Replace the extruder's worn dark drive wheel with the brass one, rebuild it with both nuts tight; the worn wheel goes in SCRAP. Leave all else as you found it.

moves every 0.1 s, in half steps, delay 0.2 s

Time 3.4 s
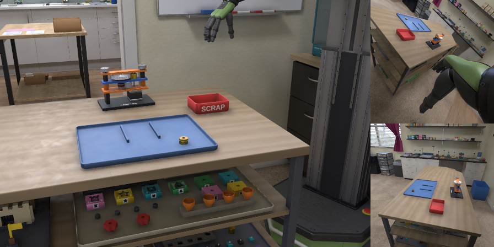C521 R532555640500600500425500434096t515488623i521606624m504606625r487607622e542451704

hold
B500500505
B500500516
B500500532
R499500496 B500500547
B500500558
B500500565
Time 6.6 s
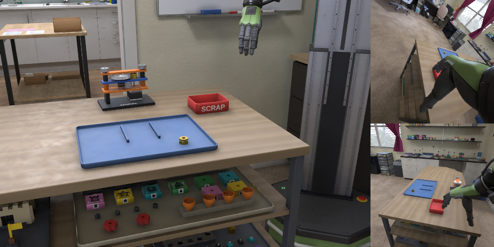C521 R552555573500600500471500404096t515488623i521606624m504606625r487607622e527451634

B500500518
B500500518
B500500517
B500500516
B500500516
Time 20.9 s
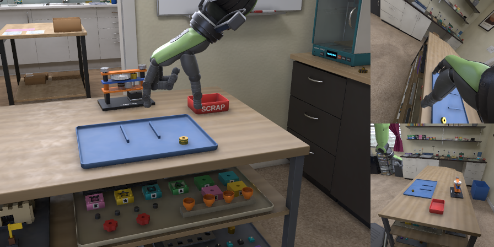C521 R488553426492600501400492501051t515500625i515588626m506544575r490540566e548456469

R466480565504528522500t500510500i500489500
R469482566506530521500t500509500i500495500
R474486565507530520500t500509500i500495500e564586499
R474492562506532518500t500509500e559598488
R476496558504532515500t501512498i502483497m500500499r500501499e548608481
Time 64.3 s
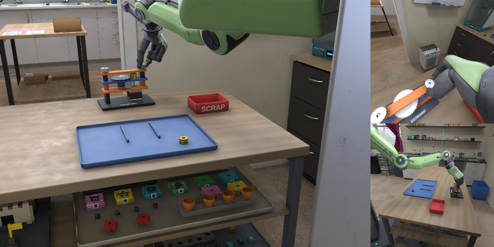C521 R462564555466594505544511589011t514528624i515563625m507544571r490540563e514522474

R487498502494418455500m500500497r500500497
R487500500500412457500
R486500495506412458500m500500497r500501497
R488502491513412458500
R490504490520414457500t501512497i502487496m500500497r500501498
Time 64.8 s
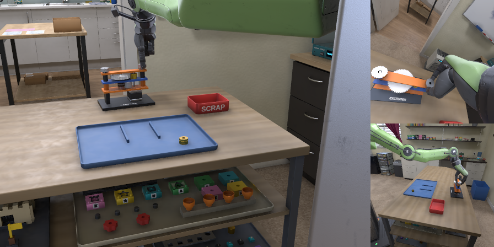C521 R462563555507599490487511598011t515528624i515564625m507544567r490540559e506513476

R492504486527418460500
R494506485531426464500
R496506485533436470500m500501498r500501499
R498506484534444475500
R499506486527458482500t500505499i501493498m500500499
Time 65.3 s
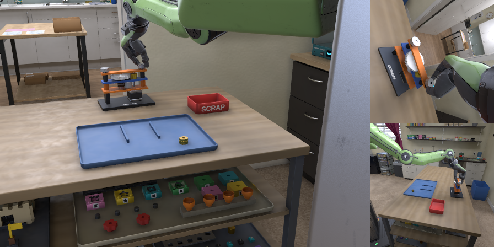C521 R461563555538587530424511564010t516530624i515565625m507544564r490542557e510522472

R500504490516478491500t500499500i500499500m500499501r500499501
R499502496495506504500t500498500i500501500
R497498502472538516500t500497500i500502500
R498496507460562527500t500496500i500502500
R501496512458576534500t500496500i500504499m500500503r500500502
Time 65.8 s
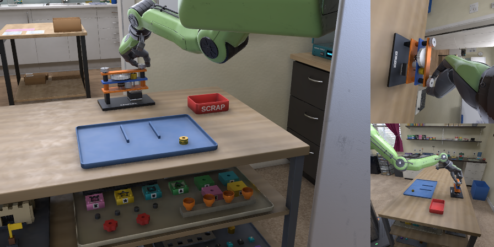C521 R461564555536575555411511543012t515528624i515567626m507544563r490542557e516530468

R504496512463584540500t500496500m500500506r500499505
R507494510471592544500i500502500m500499507r500499506
R510496507480596547500m499500506r500499506
R511498504489598548500m499500505r500500504
R511500502499596548500t500504501i500494500r500500503
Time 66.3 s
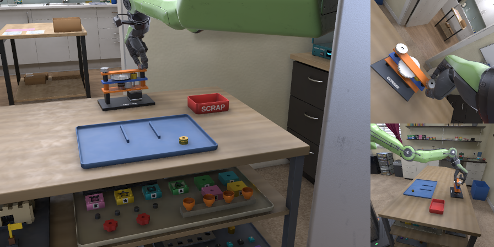C521 R461564555524597499457512590020t515523624i515572625m507543569r490541561e505514476

R510500497506592548500
R510502493513580550500t500504500i500494499
R510502493521566552500t500505500i501495500
R510502493520546543500t500505499i501495499
R504500495511522524500t501510498i501490498m500500498r500500498
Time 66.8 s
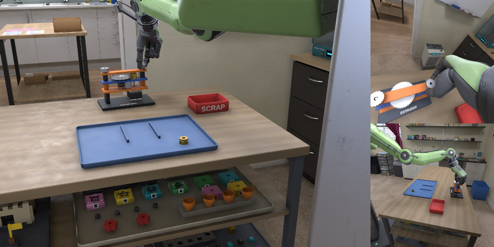C521 R462564555473596499536511593014t515526625i515567625m506543574r490540566e513521474

R496500501499498498500t502515496i502486496m500500497r500500497
R492498506486478475500m500500497
R490498507482458459500t502516495i502487496m500500497r500500497
R489498508482442456500m500500497r500500497
R488498507486430455500t502515496m500500497
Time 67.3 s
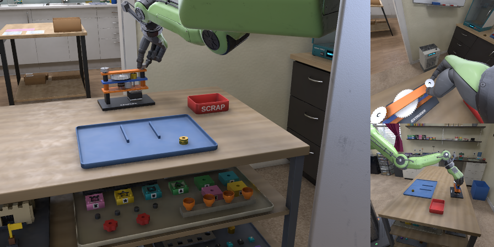C521 R462564555462592508547512587011t515528625i516563625m506543571r490540563e517525472

R487498502494418455500m500500497r500500497
R487500500499412456500
R486500495506412458500t503515496m500500497r500501497
R488502491513412458500
R490502490522414459500
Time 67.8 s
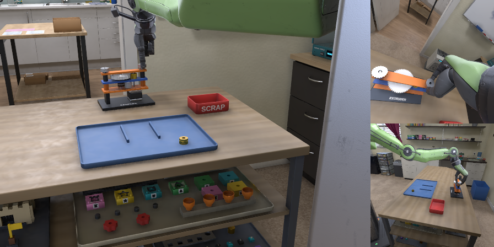C521 R462563555507599489486512598010t515529624i515564625m506543567r490540559e506513477

R492504486527420460500i502486496m500501498r500501499
R494506485531426464500
R496506485534434469500
R498506484535444476500t501513496m500501499r500501499
R499506486527460482500t500507498i501492498
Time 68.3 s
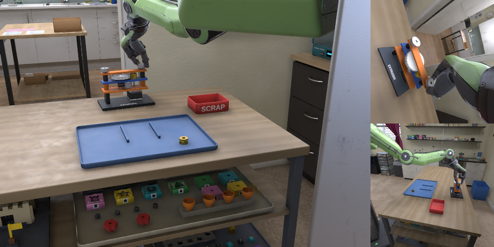C521 R461563555539585535421511560010t516530624i515565625m506544563r490542557e512525470

R498504491516480491500t500499500i500499500m500500501r500499500
R498502494505492496500t500498500i500501500m500499501r500499501
Rt500497500i500502500
Rt500497500i500503500
Rt500495500i500505500m500500502r500499502
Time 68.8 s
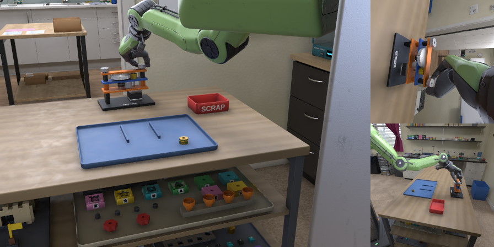C521 R461564554535573558409512540013t515528624i515567626m506545563r490542556e517531467

Ri500503500m500500506r500499505
Rr500499506
Rm500500506r500499506
R501498502490514507500m500501503r500500504
R500496507472540516500m500500502r500500503
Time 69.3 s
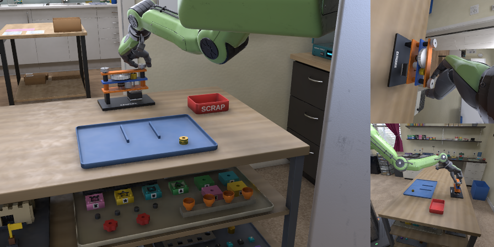C521 R461564554536573558409512540020t515523624i515572626m506544569r490541562e517531467

R498494511460562527500m500500502
R498494511459576536500
R503494510464584539500m500500502
R507494510471592544500m500500502
R510496507480596547500
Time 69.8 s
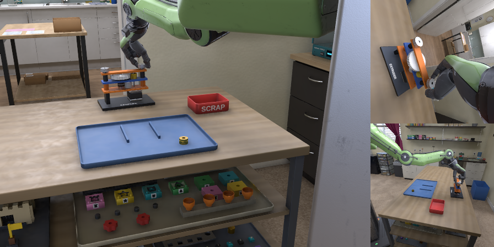C521 R461564555536591521431511572021t515522624i515572626m506544572r490540566e508520473

R511498504490598547500
R511500502499596548500t500505500i500493499
R510500497504592549500
R511502494513582550500i500494500
R510502493522566553500t500504500i500496500
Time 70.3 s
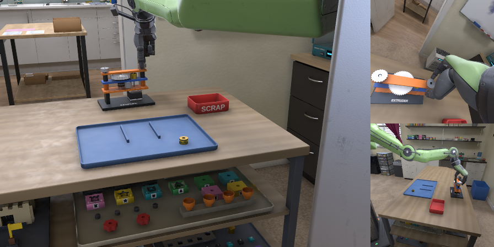C521 R461564555488599491516511598017t515524624i515568625m506544574r490540566e510518475

R508502491520544543500t500501500i500499500
R504502495510522523500t501506499i501494498m500500499r500500499
R497500500499498498500t501510497i502489497m500500497r500500497
R492498506488478474500t501507498i501494498
R489498508480458460500t501505499i501496499m500500497r500500497
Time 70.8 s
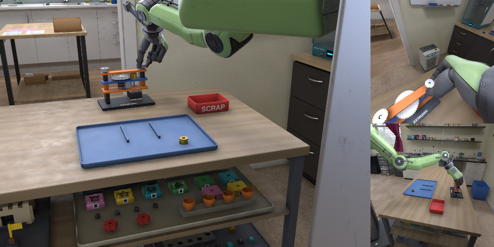C521 R463563555455588515552512584013t515527624i515565625m506544574r490540566e520528471

R488496507482442456500t501507499i501495499m500500497r500500497
R489498506486430455500t501508498i501493498m500500497
R490500503494420455500t501508498i501492498m500500497r500500497
R490500497500414457500t500509498i501491498m500500497r500501497
R491500494508412457500t500510497i501490497m500500497
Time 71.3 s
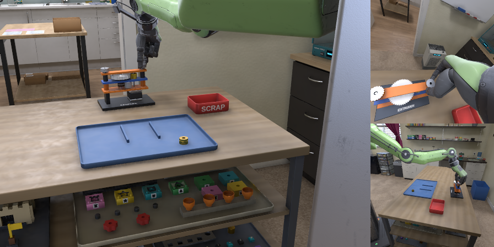C521 R461563555492599489510512599012t516528624i515564625m507544569r490540561e507514476

R492502493513412458500t500510497m500500497r500501498
R493502490520414457500t500511497i502487496m500500497r500501498
R494502489527420462500m500501498
R496504488532426466500i502486496m500501498r500501499
R498504487534434469500r500501499
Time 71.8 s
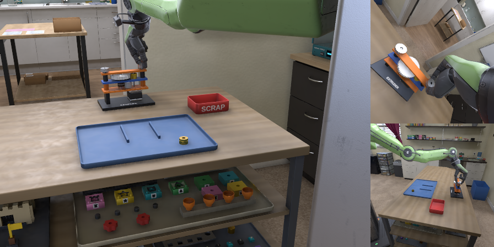C521 R461563555532595508444511582011t516529624i515565625m507544564r490542557e506516474

R500506487534444475500
R502504489527460482500t500505499i501493499
R502502493516480491500t501500500i500499500m500500501r500499501
R500500500495508504500t500498500i500501500
R499498506472538516500t500497500i500502499
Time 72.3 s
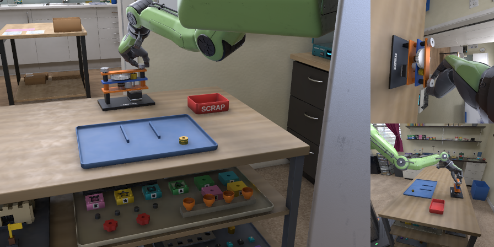C521 R461564554536575555410512543011t516529624i515566625m507545562r490543556e516530468

R498496511460562527500t500495500i501502499
R500494513458576534500i500502500
R504494512463584540500
R507494510471592544500t500498500m500499505r500499504
R510496507480596547500t499498500i500501500m500500506r500499505
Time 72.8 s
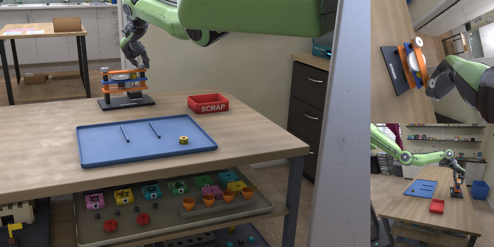C521 R461564555535593514437512576018t516524624i515570625m507545563r490542557e506516474

R511496504490598547500m500500506r500499506
R511500502499596548500t499503501i500495500m499499507r500499506
R510502497504592549500i500495500
R510502493513580550500i500495500
R510502493522566553500t500505500i500495500
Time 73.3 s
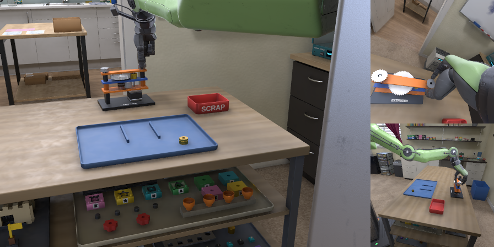C521 R461563555493599489508511599019t515523624i515571625m507544571r490540564e508515476

R510502493520546543500t500504499i500496499
R504500495511522524500t500509498i501491498m500501498r500500498
R497500500499498498500t501514496i502487496m500500497r500500497
R492498506487478472500t501515496i502487496m500500497
R490498507480458460500t501515496i502487496m500500497r500500497
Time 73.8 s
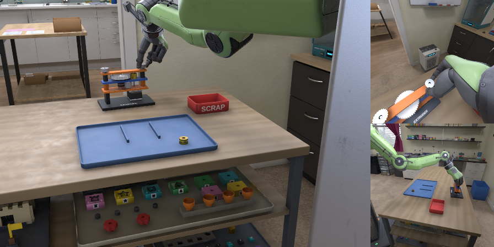C521 R462563555455588515552512584012t515527625i515565625m506543574r490540565e521528471

R490496507482442456500m500500497r500500497
R491498504486430455500t502515496m500500497
R490500503493420458500m500500497r500500497
R489500498500414457500
R489500496508412457500m500500497r500501497
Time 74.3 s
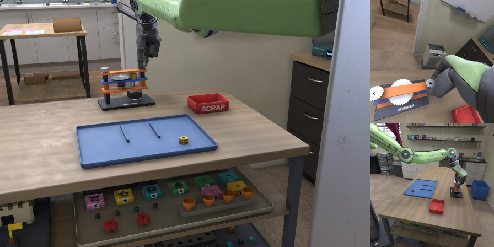C521 R462563555487599490517512598011t515528624i515564625m506543569r490540561e509516476

R490500493513412458500
R492502489522414459500t501514496i502486496m500500497
R493504488528420461500m500501498r500501499
R495504486531426464500
R498504487534436469500
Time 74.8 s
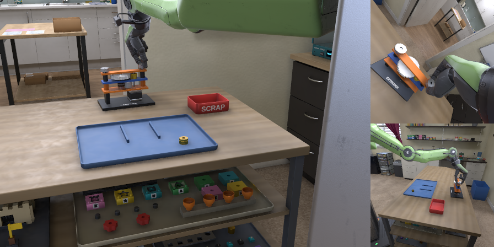C521 R461563555531595509444511582010t516529624i515565625m506544565r490541557e506517474

R500506487534444475500m500501499r500501499
R502504489527460482500t500507498i501493498
R500502493516480491500t500499500i500499500m500499500r500499500
R500502497505494496500t500498500i500501500m500499501r500499501
Rt500497500i500502500
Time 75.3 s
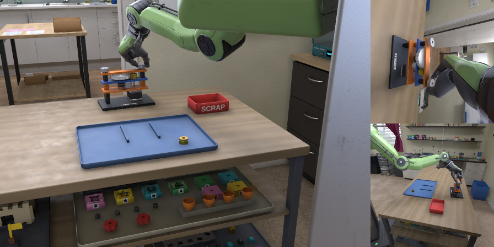C521 R461564554536574557410512541011t516530624i515566625m506545563r490543556e517531467

R499500498500500500500t500496500i500503500
Rt500495500i500504500m500500502r500500502
Rm500500506r500499505
Rr500499505
R500498503489514506500m500500506r500499506
